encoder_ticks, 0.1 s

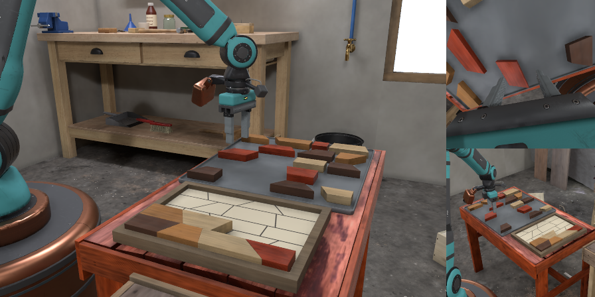R joints -34 15 117 -1 47 -132, 589 354 636, 0 -1 -100, -24 -97 1, 63. Camera 939 -603 926, -36 88 -30, 93 38 -1
1662,2221,3385,2041,2585,547,63

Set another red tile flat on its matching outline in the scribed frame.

1640,2243,3380,2048,2567,450,63
